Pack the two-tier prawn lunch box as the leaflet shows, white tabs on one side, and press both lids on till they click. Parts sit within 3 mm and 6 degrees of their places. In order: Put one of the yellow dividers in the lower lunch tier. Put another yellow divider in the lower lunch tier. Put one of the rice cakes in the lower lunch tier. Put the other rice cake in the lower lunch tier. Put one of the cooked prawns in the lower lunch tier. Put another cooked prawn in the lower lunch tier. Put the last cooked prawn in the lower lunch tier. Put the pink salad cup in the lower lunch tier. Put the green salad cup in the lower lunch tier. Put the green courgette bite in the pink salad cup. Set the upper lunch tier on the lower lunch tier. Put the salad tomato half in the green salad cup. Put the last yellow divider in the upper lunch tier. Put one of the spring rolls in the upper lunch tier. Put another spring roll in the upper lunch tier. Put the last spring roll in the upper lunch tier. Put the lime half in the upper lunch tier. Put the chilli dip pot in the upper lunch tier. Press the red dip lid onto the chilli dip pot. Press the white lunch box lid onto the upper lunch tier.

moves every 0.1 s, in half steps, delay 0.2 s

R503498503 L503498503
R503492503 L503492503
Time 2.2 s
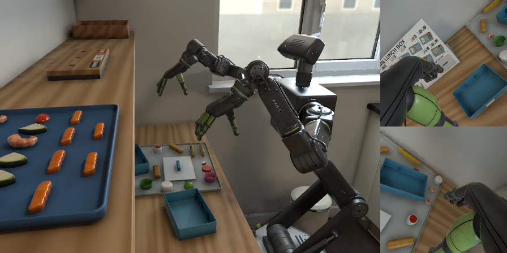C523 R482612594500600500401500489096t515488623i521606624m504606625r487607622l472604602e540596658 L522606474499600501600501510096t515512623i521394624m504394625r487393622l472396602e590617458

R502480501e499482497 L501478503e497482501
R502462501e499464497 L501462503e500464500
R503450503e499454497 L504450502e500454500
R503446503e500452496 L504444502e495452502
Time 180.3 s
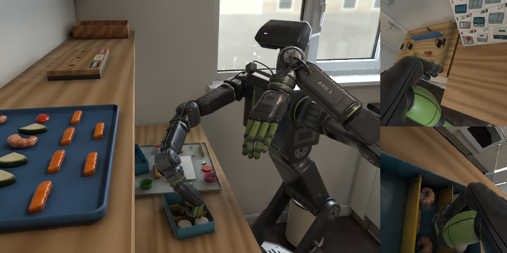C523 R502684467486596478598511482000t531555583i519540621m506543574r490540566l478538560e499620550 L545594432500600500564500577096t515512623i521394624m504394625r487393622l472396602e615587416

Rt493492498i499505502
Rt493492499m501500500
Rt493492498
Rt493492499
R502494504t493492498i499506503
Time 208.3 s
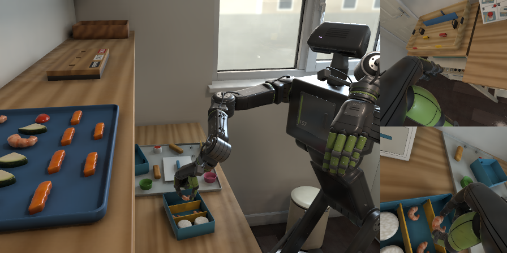C523 R499667474500600500410500544014t515527624i515568626m506543570r490540562l478540556e534607539 L587594414500600500563500577096t515512623i521394624m504394625r487393622l472396602e657588399

hold
hold
hold
B500501501
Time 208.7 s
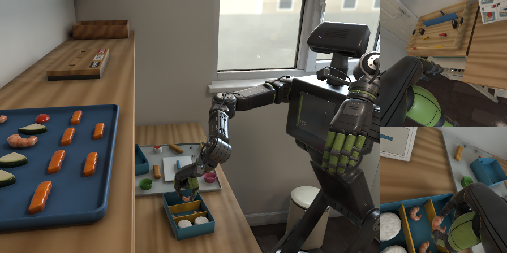C523 R499667475500600500410500544014t515527624i515568626m506543570r490540562l478540556e534607539 L587594415500600500564500577096t515512623i521394624m504394625r487393622l472396602e657588399

B500503502
B500504502
hold
hold
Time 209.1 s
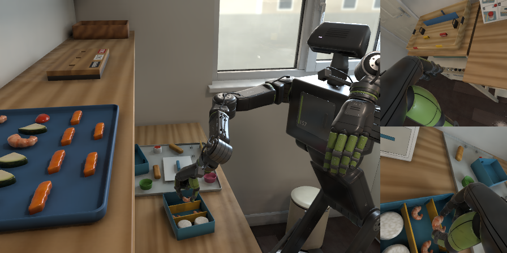C523 R500667473500600500410500543014t515527624i515568626m506543570r490540562l478540556e534607538 L588594414500600500563500578096t515512623i521394624m504394625r487393622l472396602e658588398

hold
hold
hold
hold
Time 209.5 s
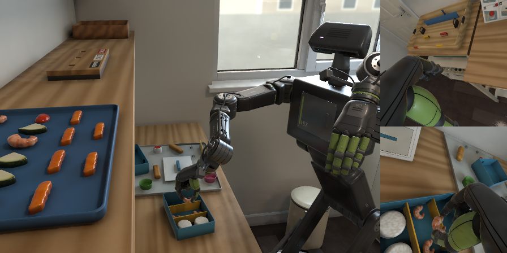C523 R500667473500600500410500543014t515527624i515568626m506543570r490540562l478540556e534607538 L588594413500600500563500578096t515512623i521394624m504394625r487393622l472396602e658587398

hold
hold
hold
hold
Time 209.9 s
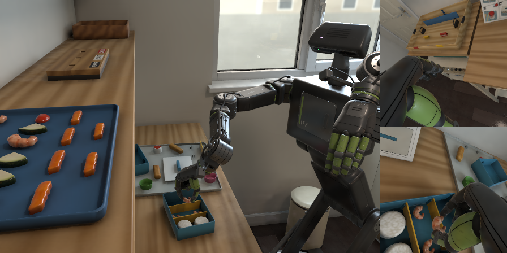C523 R500667473500600500410500543014t515527624i515568626m506543570r490540562l478540556e535607538 L588594413500600500563500578096t515512623i521394624m504394625r487393622l472396602e658588398

R502512504
R502522504
R502516504
hold
hold
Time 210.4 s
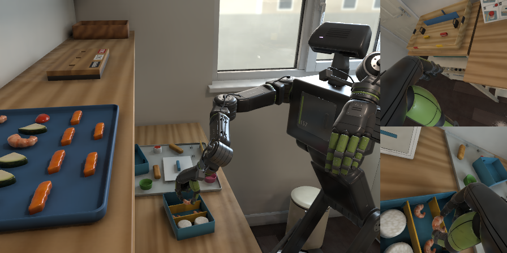C523 R500670473500600500410500543014t515527624i515568626m506543570r490540562l478540556e535609538 L588594413500600500563500578096t515512623i521394624m504394625r487393622l472396602e658588398

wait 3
R502498504
hold
hold
R500498503
hold
R500500503
R497514503
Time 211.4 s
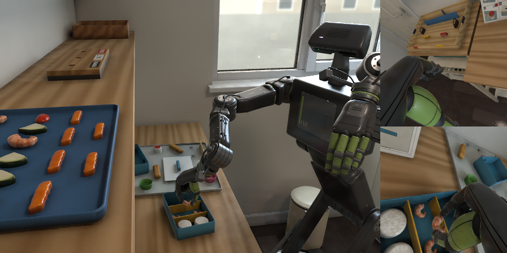C523 R500670473500600500410500543014t515527624i515568626m506543570r490540562l478540556e535609538 L588594413500600500563500578096t515512623i521394624m504394625r487393622l472396602e658588398

R493530502
R496540502
R499540501
R500530503
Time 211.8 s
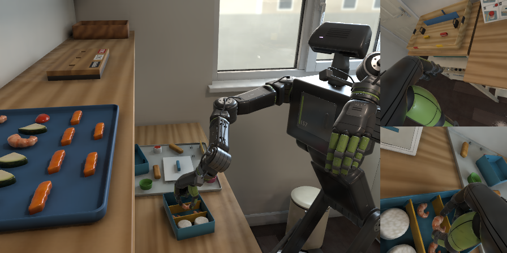C523 R499675473500600500410500543014t515527624i515568626m506543570r490540562l478540556e535611537 L588594413500600500563500578096t515512623i521394624m504394625r487393622l472396602e658588398

R503520503
R502516504
R500512503
hold
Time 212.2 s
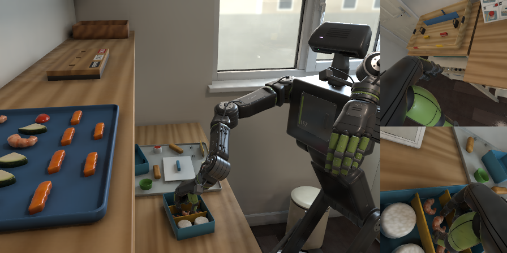C523 R499682473500600500410500543014t515527624i515568626m506543570r490540562l478540556e537615536 L588594413500600500563500578096t515512623i521394624m504394625r487393622l472396602e658588398

R501500501
hold
hold
R502498504t500502500
Rt500501500i500499500
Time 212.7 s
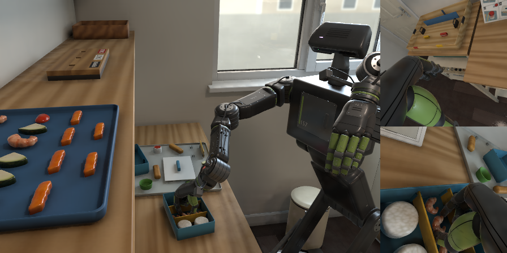C523 R499683473500600500410500543014t515527624i515568626m506543570r490540562l478540556e537617536 L588594413500600500563500578096t515512623i521394624m504394625r487393622l472396602e658588398

Rt500499500i500501500
Rt500498500i500503500
hold
hold
Rm500500502r500500502l500500501
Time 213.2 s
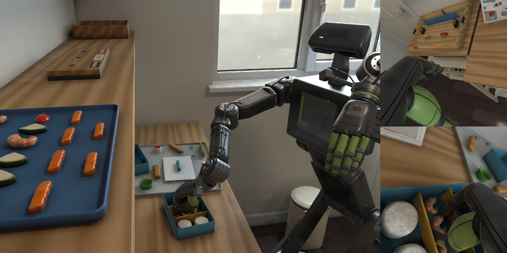C523 R499684473500600500410500543017t515525624i515570626m506543570r490540562l478540556e537617536 L588594413500600500563500578096t515512623i521394624m504394625r487393622l472396602e658588398

Ri500499500l500500502
Rm500500502r500500502
Rm500500502r500500502
Rm500500502r500500502
R501494501m500500502l501499501
R501480501m500501502
R502464504
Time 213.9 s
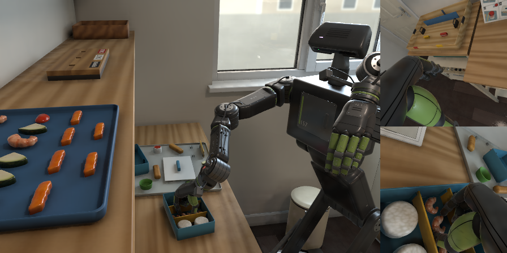C523 R499683473500600500410500543017t515524625i515570626m506543573r490540565l478540558e537617536 L588594413500600500563500578096t515512623i521394624m504394625r487393622l472396602e658588398

R502454504l500500501e493472502
R500452503e494470500
R502454504e496476502
R502460504e497480500
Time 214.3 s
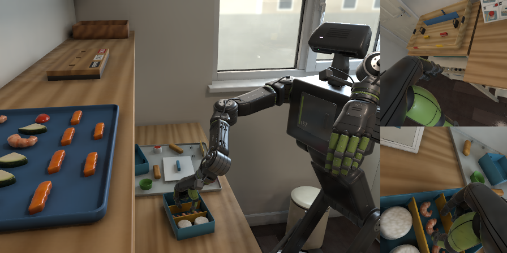C523 R499675473500600500410500543018t515524625i515570626m506544574r490540566l479539560e535611537 L588594413500600500563500578096t515512623i521394624m504394625r487393622l472396602e658588398

R501474501
hold
hold
hold
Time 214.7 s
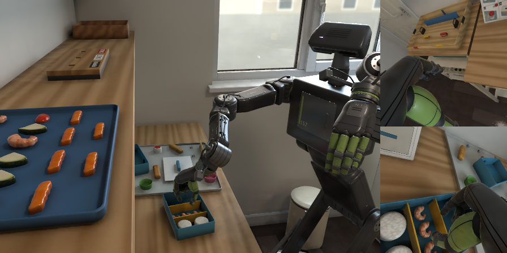C523 R499669473500600500410500543018t515524625i515570626m506544574r490540566l479539560e535608538 L588594413500600500563500578096t515512623i521394624m504394625r487393622l472396602e658588398

R503494514500492500500t500505500i500493500
R506490525501482501500
R508492535503472503500t500505500i500493500
R511496541504466501500t500502499i500496499
R511498544504464501500t500503499i501495499m500500498r500500499l500500498
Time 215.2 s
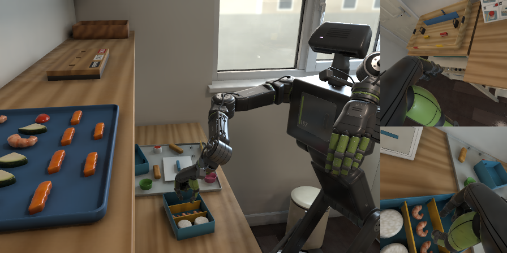C523 R499669475499600501407499537012t515528625i515565626m507544574r490540566l479539560e533607542 L588594413500600500563500578096t515512623i521394624m504394625r487393622l472396602e658588398

R511498541503464503500t500502500i500500499m499500500r499500500l501500500
R511498541503464503500i500501500e485486560
R512498542504464501500m500500501r500500501l500500501
R511498544503464503500
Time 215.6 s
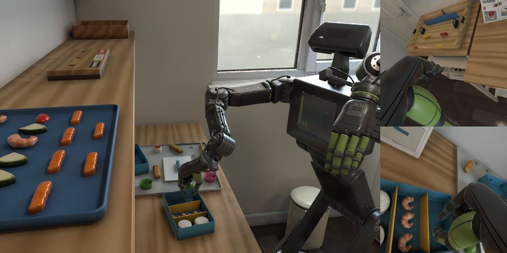C523 R502668485496600503400496508006t515531624i516560625m506544574r490540565l479539559e527605559 L588594414500600500563500578096t515512623i521394624m504394625r487393622l472396602e658587398

R511500544501466501500
R511498544501466501500
R512498542502464504500
R512498542502464504500e502486565
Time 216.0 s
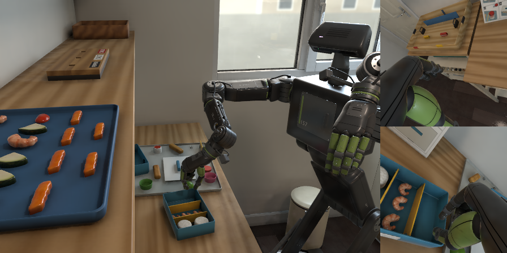C523 R504668494493600504402494481006t515532624i516561625m506544574r490540566l479539560e525603574 L588594413500600500563500578096t515512623i521394624m504394625r487393622l472396602e658587398

R511498544502464504500
R511498544502464504500
R511498544500464503500
R511498544500464503500
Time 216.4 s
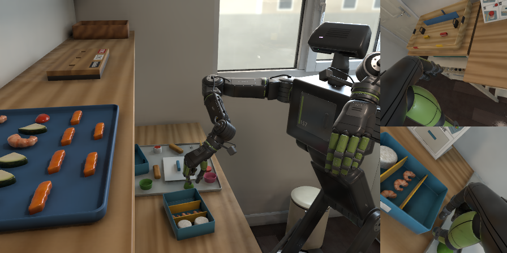C523 R506668503489599503411491455006t515532624i516561625m506544574r490540566l479539560e527601589 L588594413500600500563500578096t515512623i521394624m504394625r487393622l472396602e658588398

R512498545500464503500
R514498544500464503500
R512500542499464504500
R511500544499466504500e530490562
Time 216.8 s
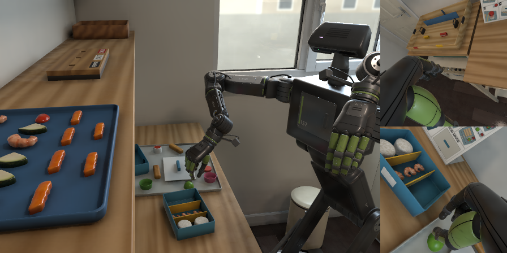C523 R508668511486599500425489435006t515532624i516561625m506544574r490540566l479539560e530600601 L588594414500600500563500578096t515512623i521394624m504394625r487393622l472396602e658588398

R511498544499466504500
R512498542499464504500
R511498544500464503500
R511498544499464501500
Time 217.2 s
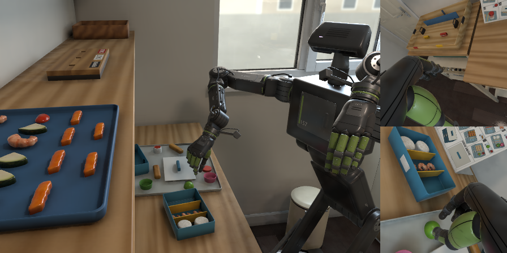C523 R511668520483598495446487417006t515532624i516561625m506544574r490540566l479539560e536599615 L588594414500600500563500578096t515512623i521394624m504394625r487393622l472396602e658588398

R511498544497464503500
R509498539499466504500e529494533
R509498537499468504500e526498528
R509500537497470503500e528506529
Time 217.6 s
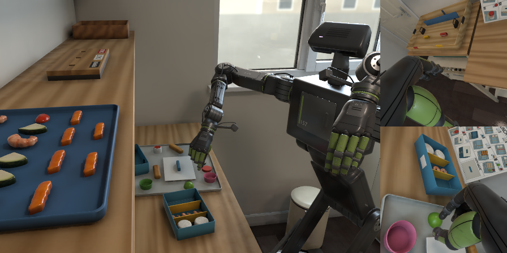C523 R513668529483598489471485406006t515532624i516561625m506544574r490540566l479539560e544596626 L588594414500600500563500578096t515512623i521394624m504394625r487393622l472396602e658588398

R508498535497470503500
R509498534497470503500
R509498531497472503500
R509498525499476501500
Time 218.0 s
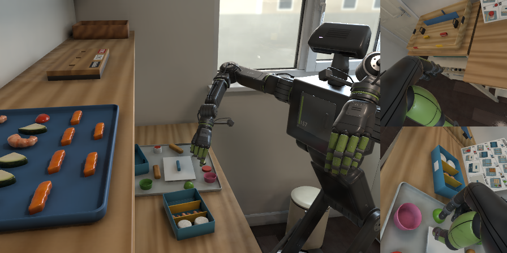C523 R515668537483597483496482402006t515532624i516561625m506544574r490540566l479539560e552598634 L588594414500600500563500578096t515512623i521394624m504394625r487393622l472396602e658588398

R506498514
R503498503500496500500
R503498500
hold
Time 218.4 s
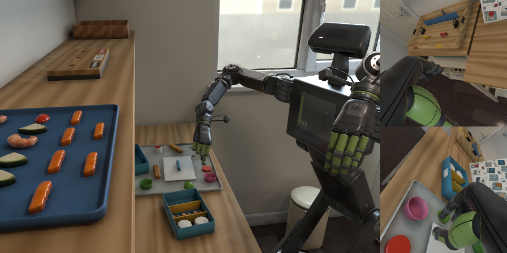C523 R516668541485597480509481402006t515532624i516561625m506544574r490540566l479539560e554600636 L588594414500600500563500578096t515512623i521394624m504394625r487393622l472396602e658588398

hold
hold
R501498499
hold
hold
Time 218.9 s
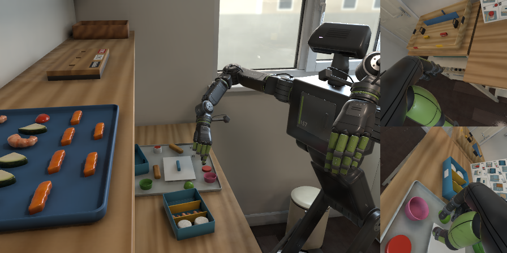C523 R516668541485597480510481402006t515532624i516561625m506544574r490540566l479539560e554600636 L588594414500600500563500578096t515512623i521394624m504394625r487393622l472396602e658588398

R522516494
R539534488
R536544488
R524546492
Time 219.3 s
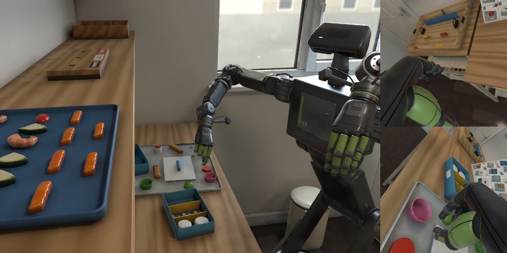C523 R520672540485597480510481402006t515532624i516561625m506544574r490540566l479539560e553600635 L588594414500600500563500578096t515512623i521394624m504394625r487393622l472396602e658588398

R513540498
R504530501
R501514501
hold
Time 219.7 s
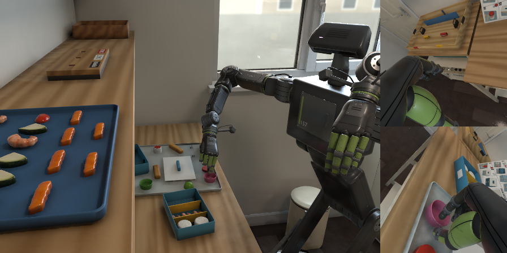C523 R523681539485597480510481402006t515532624i516561625m506544574r490540566l479539560e551603633 L588594414500600500563500578096t515512623i521394624m504394625r487393622l472396602e658588398

hold
Rt500505500i500496500
hold
Rt500505500i501496500
Rt500505500i501495500
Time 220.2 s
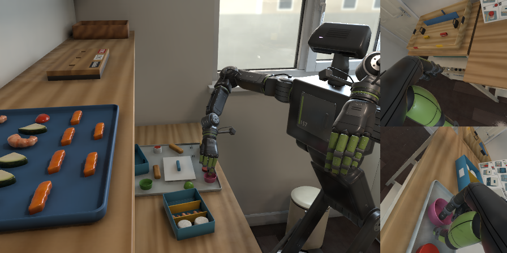C523 R523681539485597479510481402003t515534624i516560625m506544574r490540566l479539560e551603633 L588594414500600500563500578096t515512623i521394624m504394625r487393622l472396602e658588398

Rt500504500
Rt500504500i500495500
Ri500499500
Rt500505498i500495498m500500499r500500499l500500499
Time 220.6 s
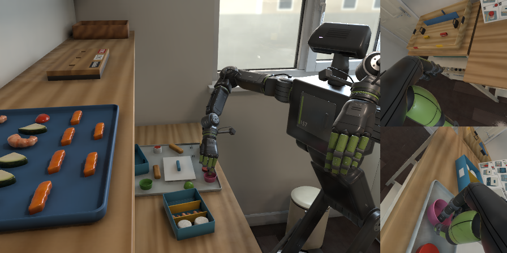C523 R523681539485597479510481402000t515539625i516555626m506544574r490540566l479539560e551603633 L588594414500600500563500578096t515512623i521394624m504394625r487393622l472396602e658588398

Rt500507497i501493497m500500497r500500497l501500497
hold
Rt501508498i501492498m500500497r500500497l501500497
Rm500500497r500500497l500500498
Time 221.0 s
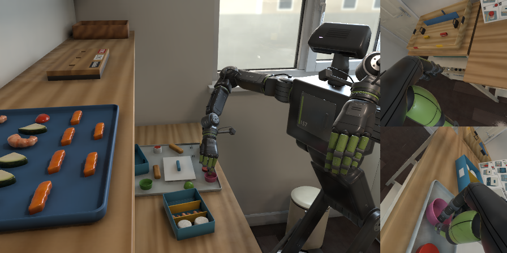C523 R523681539485597479510481402000t515540624i516554625m506544572r490540564l479539557e551603633 L588594414500600500563500578096t515512623i521394624m504394625r487393622l472396602e658588398

R503486500m500500497r500500497l500500498
R503470500m500500497r500500497l500500498
R501454501
R503446500m500500497r500501498l500501498
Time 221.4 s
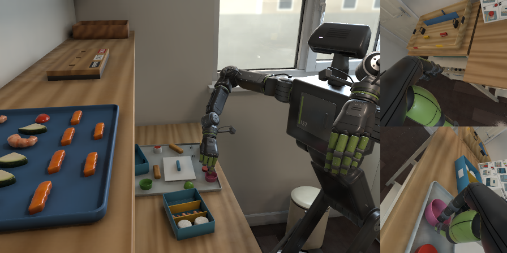C523 R523679539485597480510481402000t515540625i516554626m506544569r490540561l479539555e551602633 L588594414500600500563500578096t515512623i521394624m504394625r487393622l472396602e658588398

R503462500
hold
Rm500501498r499501499l500501499
hold
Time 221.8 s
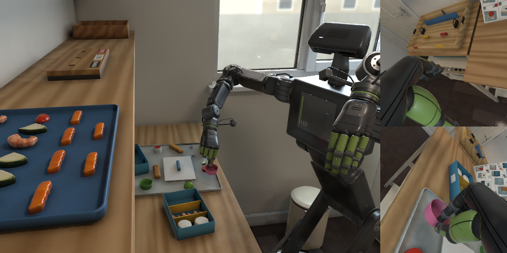C523 R523671539485597480510481402000t515540625i516554626m506544566r490541559l479540553e554601636 L588594414500600500563500578096t515512623i521394624m504394625r487393622l472396602e658588398

hold
hold
R500470497500502500500
R497448489500508500500
R491460475500520500500
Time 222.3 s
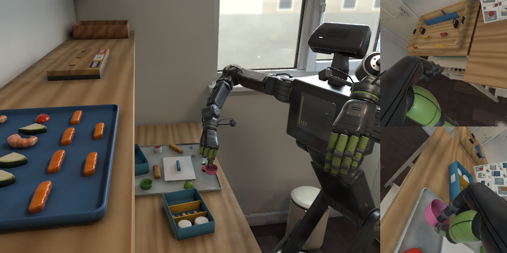C523 R523671539485597480510481402000t515540625i516554626m506545564r490542558l478541552e554601636 L588594414500600500563500578096t515512623i521394624m504394625r487393622l472396602e658588398

R485484461499530499500
R482494452497532500500e465500470
R485498452497532500500e465510467
R483498454497534500500e464514463
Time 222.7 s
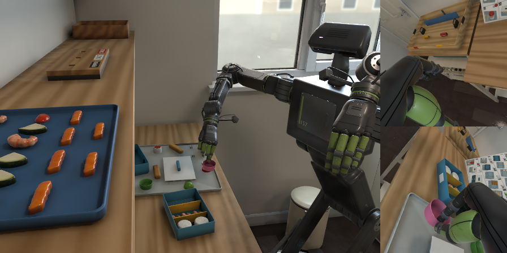C523 R520664532482597482493481402000t515540625i516554626m506545564r490542558l478541552e550599632 L588594414500600500563500578096t515512623i521394624m504394625r487393622l472396602e658588398

R482494452497536500500
R480494451497538500500
R479494450497538500500
R479496450497538500500
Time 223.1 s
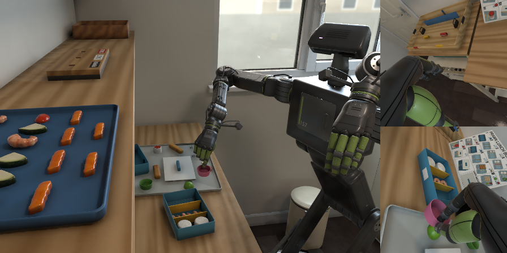C523 R515664521478597486468479407000t515540625i516554626m506545564r490542558l478541552e541602622 L588594414500600500563500578096t515512623i521394624m504394625r487393622l472396602e658588398

R480496451496538502500
R480496451496536502500
R480496451499536501500
R480496451499536501500
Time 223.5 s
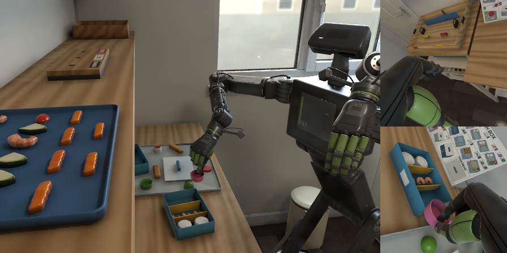C523 R510663510475596490444477421000t515540625i516554626m506545564r490542558l478541552e533606608 L588594414500600500563500578096t515512623i521394624m504394625r487393622l472396602e658588398

R480496451497536503500
R480496451497536503500
R480496451499536501500
R480496451499536501500
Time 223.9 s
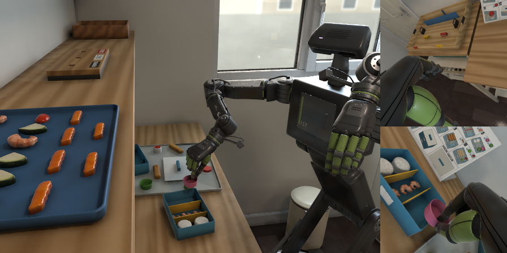C523 R505663499473596496424476439000t515540625i516554626m506545564r490542558l478541552e527610590 L588594413500600500563500578096t515512623i521394624m504394625r487393622l472396602e658588398

R480496451497536503500e496504405
R483504459499530501500
R489514471499522501500
R495516487499514501500
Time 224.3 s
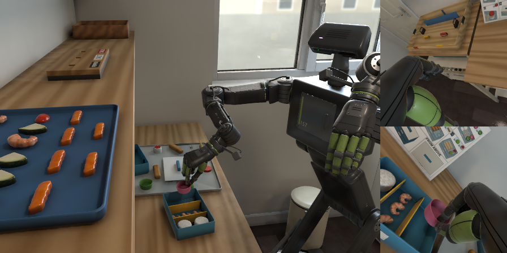C523 R501662488472596502411475462000t515540625i516554626m506545564r490542558l478541552e526612571 L588594413500600500563500578096t515512623i521394624m504394625r487393622l472396602e659587398

R499504499
R500498503
hold
R500498503
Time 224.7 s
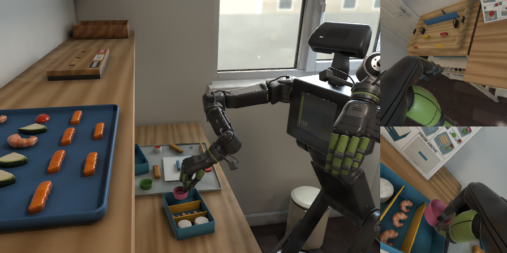C523 R500665485472596504408474470000t515540625i516554626m506545564r490542558l478541552e527614567 L588594413500600500563500578096t515512623i521394624m504394625r487393622l472396602e658587398

R486500512500500503500
R468504522499500507500
R469518523499500507500
R482534516499500504500
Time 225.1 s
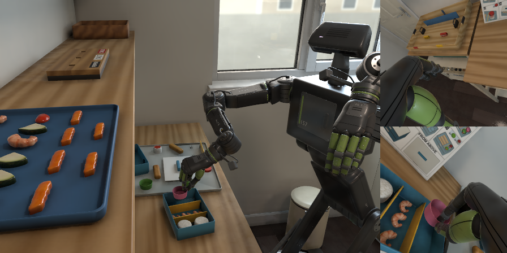C523 R497665486470595504409473470000t515540625i516554626m506545564r490542558l478541552e526614569 L588594413500600500563500578096t515512623i521394624m504394625r487393622l472396602e659587398

R493542507
R499544504e504520496
R501540501e504516493
R501530501499500501500
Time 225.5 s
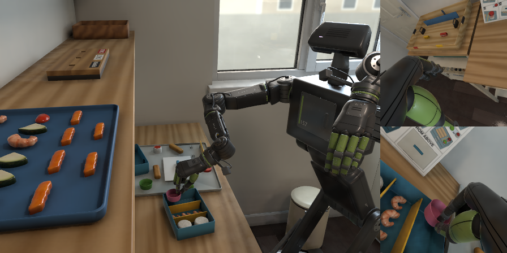C523 R493672489468595504409470471000t515540625i516554626m506545564r490542558l478541552e527617570 L588594414500600500563500578096t515512623i521394624m504394625r487393622l472396602e659587398

R503520503t502508497r500501499
R503516503
R500510503
hold
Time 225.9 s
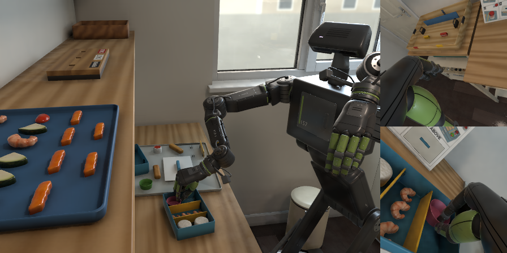C523 R494680489467594503409470471000t515540625i516554626m506545564r490542558l478541552e528621570 L588594413500600500563500578096t515512623i521394624m504394625r487393622l472396602e659587398

hold
hold
hold
hold
